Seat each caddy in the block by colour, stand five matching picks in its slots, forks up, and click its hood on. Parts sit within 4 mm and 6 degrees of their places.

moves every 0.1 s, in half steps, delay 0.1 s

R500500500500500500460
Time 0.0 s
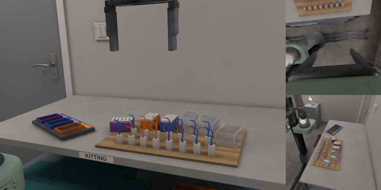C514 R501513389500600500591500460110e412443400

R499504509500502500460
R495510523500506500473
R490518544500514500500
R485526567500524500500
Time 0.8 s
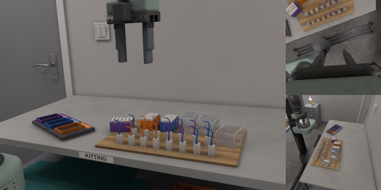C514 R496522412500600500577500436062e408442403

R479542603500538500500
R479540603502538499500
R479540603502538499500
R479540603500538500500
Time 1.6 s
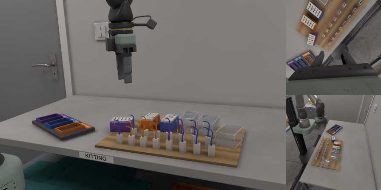C514 R486541458500600499529499404062e417444411

R479546603500538500500
R481552598500540500500e551524544
R482564587502538499500
R485576571502534499500
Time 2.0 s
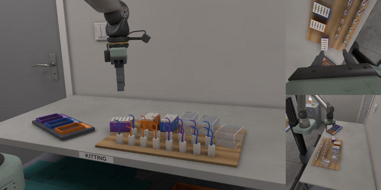C514 R481552480500600499500499400062e427448420

R488580551502524499500
R493576530502512499500
R496562514
R499548504
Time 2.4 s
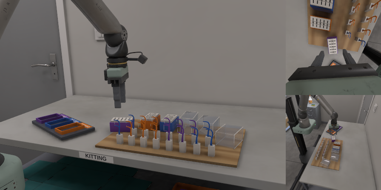C514 R479569490500600500485500401062e436455431

R500534500
R500522500
R500512500
R500506500
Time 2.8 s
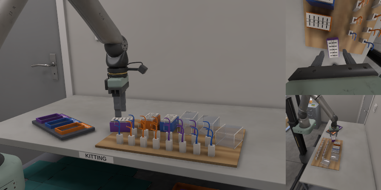C514 R479575490500600500486500401062e439458434

hold
R500502500
hold
hold
hold
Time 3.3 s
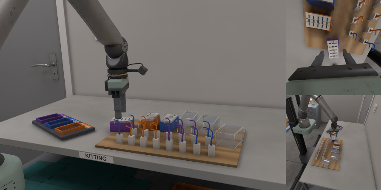C514 R479576490500600500486500401062e439458434

R502508499
R504520499501500502500
R504532499
R502538499
R498532501
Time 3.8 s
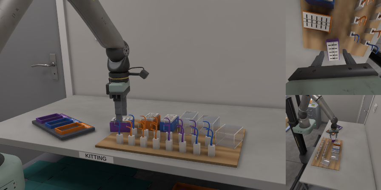C514 R479580490499600500486500401062e442460436

R500524500
R500512500
hold
R500500500
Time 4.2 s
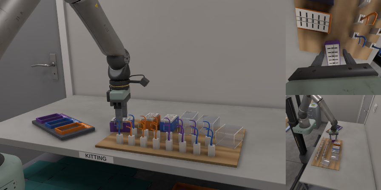C514 R479585490499600500486500401062e444462438

hold
R500500500500500500478
hold
hold
hold
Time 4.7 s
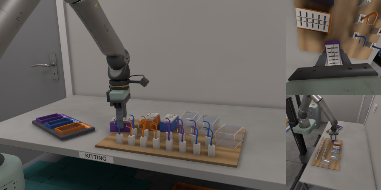C514 R479586490499600500486500401043e444462438

R500498500
R500484500
R498466501e490486484
R482452508500496500500e479478482
R460446518498488501500e466474487
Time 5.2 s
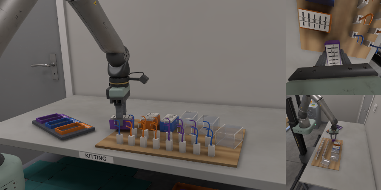C514 R479582490500600500486500401043e442460436

R428456531498476501500e458476496
R406472541500466500500e459482504
R396488547500460500500e464488513
R392496548500460500500e471494519
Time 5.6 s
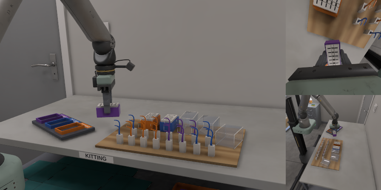C514 R465573496500600500503500400043e434455435

R390500549500460500500
R392500548501458502500
R392500548501460502500
R392500548500460500500
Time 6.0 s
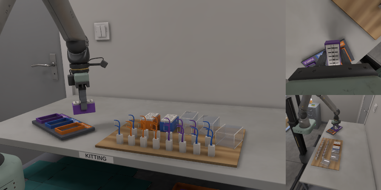C514 R441572507500600500534500406043e428455440

R392500548500460500500
R396500547501462502500
R408502541501472502500e487514534
R423504533500482500500e488514532
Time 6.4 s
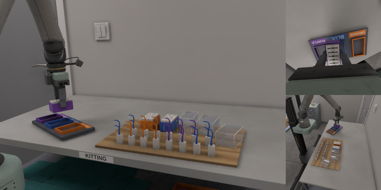C514 R417572517500600499560500420043e422456447

R448516522500490500500
R469524515
R487524507
R496518501
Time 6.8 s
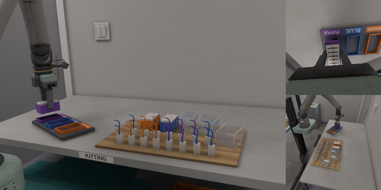C514 R404575523500600499567500426043e420460454

R500510500
R500506500
hold
hold
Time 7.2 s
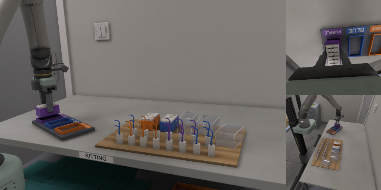C514 R404578523499600499567500426043e420461456

hold
R504506499
R506512498
R504518499
R502518499
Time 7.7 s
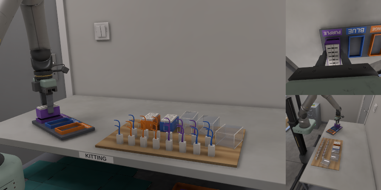C514 R404580523499600499567500426043e420462457

R500516500
R500514500
hold
hold
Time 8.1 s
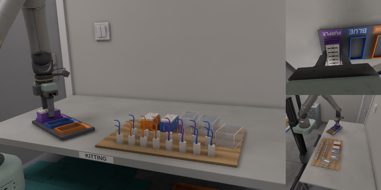C514 R405583523500600500567500426043e420463459

hold
R500500500500500500513
hold
hold
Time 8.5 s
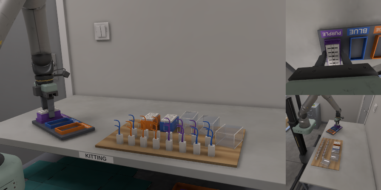C514 R405584523500600500567500426056e420463459

hold
R500492500
R500476500
R504458499
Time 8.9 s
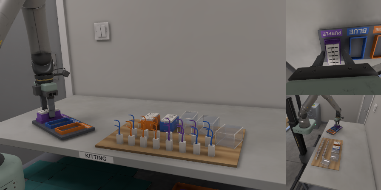C514 R405582522500600499567500426056e420463458

R512442498
R535442490500496500500
R567454481500492500500
R593472474500488500500e535488456
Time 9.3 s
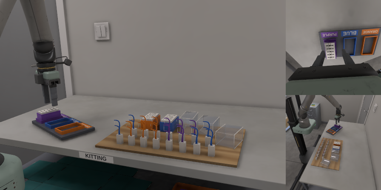C514 R410571521500600500569500427056e420458451

R606488471500484500500
R613498467500484500500
R613500467500484500500
R614500469500484500500
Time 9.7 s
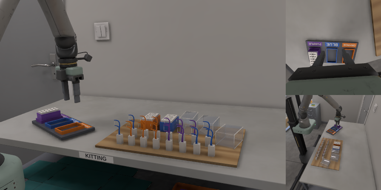C514 R434568514499600500576501435056e428456442

R614500469500484500500
R612500469499484498500e548512473
R612500469499484498500
R614502469500484500500
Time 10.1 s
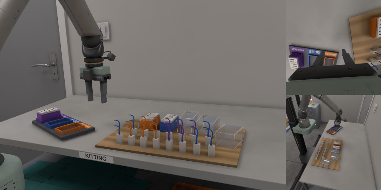C514 R459568508500600500584500446056e438458436

R614500469500484500500
R611500467499484498500
R611502467499484498500
R605504472500486500500e550532480
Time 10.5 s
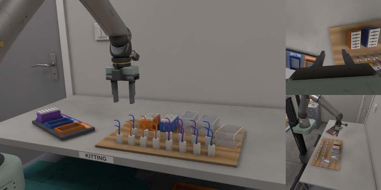C514 R484568501500600500590500456056e449463431

R593508474e547534484
R567516481502498499500
R543526489501498497500
R521530495
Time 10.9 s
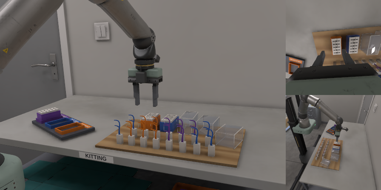C514 R502571496499600501592501461056e458470428

R506526500
R500518500
R500510500
R500504500
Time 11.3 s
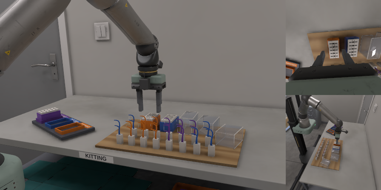C514 R504576496500600501592500462056e461473429

hold
hold
hold
R500510500498502501497
R502520499
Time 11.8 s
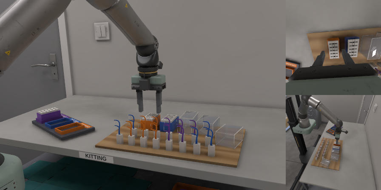C514 R504576496500600500592500461055e461473429

R502532499
R500536500
R498534501
R500524500
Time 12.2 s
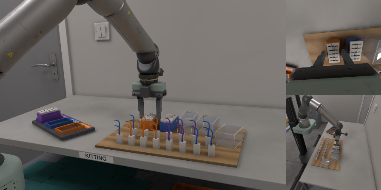C514 R504583496500600500592500461053e463476431

R500512500
R500504500
hold
hold
R500500500500500500487
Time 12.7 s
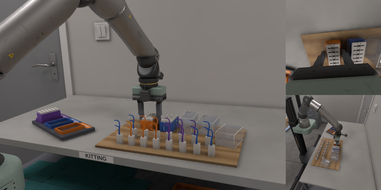C514 R504586495500600500592500461053e464477432

hold
hold
hold
R500496500500500500496
R500484500
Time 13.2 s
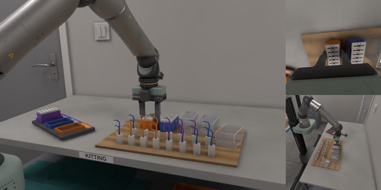C514 R504586495500600500592500461043e464477432

R498468501
R487448500500504500500
R472434499500506500500e470462481
R444438496500512500500
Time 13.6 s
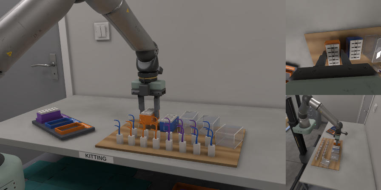C514 R503579496500600500592500460043e461473431

R415454494501518502500
R397472496501520502500
R390486494498520501500
R388496495498520501500
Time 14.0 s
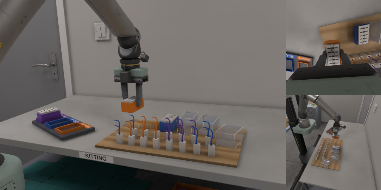C514 R486568494500600500586500449043e449462427

R388498495500520500500
R387500493501520502500
R387500493501520502500e446472496
R391502496500520500500e448476497
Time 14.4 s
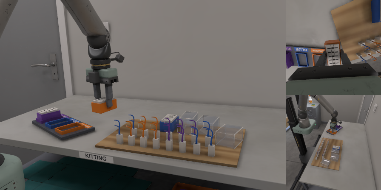C514 R461568493500600500577500436043e435453427

R396506494500518500500
R411516495501514502500
R431526497501508502500
R460534499498504501500
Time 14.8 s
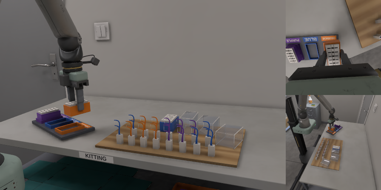C514 R439570491500600500568500427043e424449427

R480534498
R494528500
R500518500
R500510500
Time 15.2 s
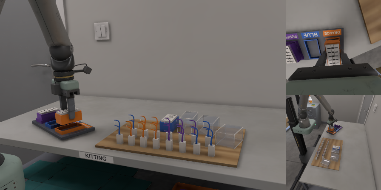C514 R433577491500600499566500425043e425451432

R500504500
R500502500
hold
hold
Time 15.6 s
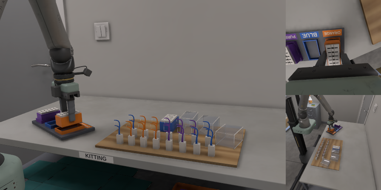C514 R433578491500600500567500425043e426451433

hold
R501506497
R501514497501500502500
R499518498
R499518498
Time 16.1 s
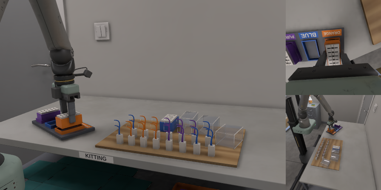C514 R433580491499600500567500425043e427452433

R500516500
R501514502
R500508500
hold
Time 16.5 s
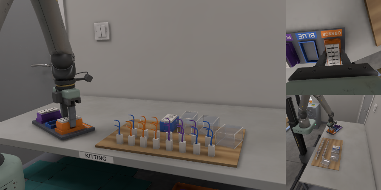C514 R433584491499600500567501425043e428453436

hold
hold
R500500500500500500540
R500500500500500500540
R500500500500500500540
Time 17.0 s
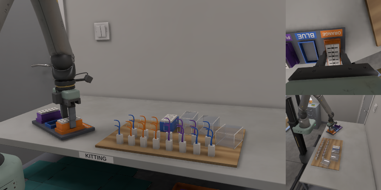C514 R433584491499600500567501425043e428453436

R500500500500500500515
hold
hold
R500492500
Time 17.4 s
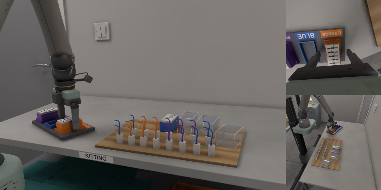C514 R433584491499600500567501425088e428453436

R500476500
R504458501500502500500
R511444500500504500500
R532444500500514500500
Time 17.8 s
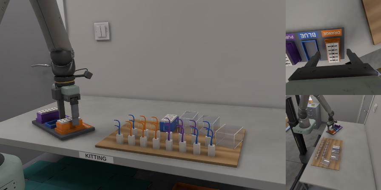C514 R433579491499600500566500425088e426451433

R563454497500528500500
R590470498500538500500e522502484
R607486497500542500500
R615496496500544500500
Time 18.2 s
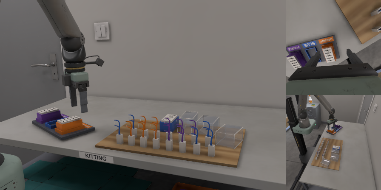C514 R446569491499600500551501414088e426449427

R616500498499546498500
R616502498499546498500
R613502496500546500500
R613500496500546500500
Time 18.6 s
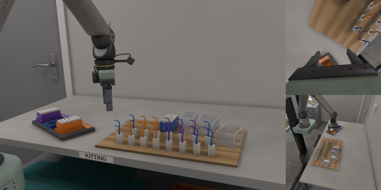C514 R471568490499600500518500402088e435454429

R615500496499546498500e552534509
R615502496499546498500
R613502496501546497500
R604502500501538497500
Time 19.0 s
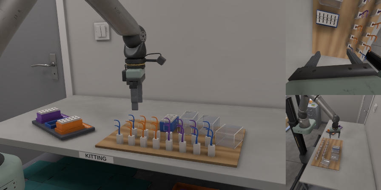C514 R497568489499600500483500402088e447462431

R592506497500526500500
R571516498500514500500
R548524498499506498500
R523528500
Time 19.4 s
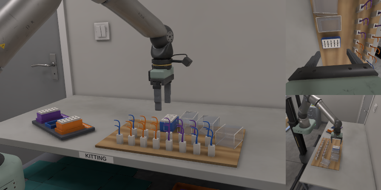C514 R517570489499600500462500408088e457471435

R509526501
R502518499
R500510500
R500506500
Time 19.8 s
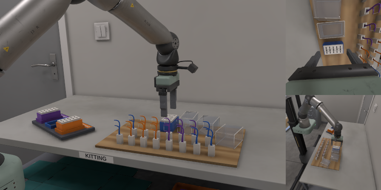C514 R520575489500600500461500408088e460475437

hold
hold
hold
R498500501500500500508
hold
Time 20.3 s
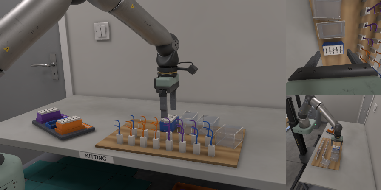C514 R520576489500600500461500408088e460475437

R500500500
hold
R502506499
R502518499
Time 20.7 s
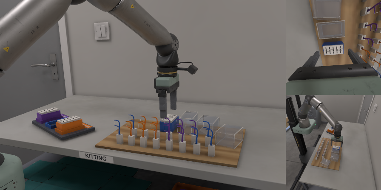C514 R520576489500600500461500408096e460475437

R502530499
R500536500
R501534502e515516499
R498526501e512512498
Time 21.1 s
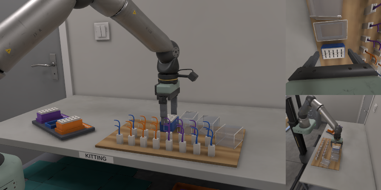C514 R520583489500600500461500408096e461477438

R500514500e504506501
hold
hold
hold
R500500500500502500477
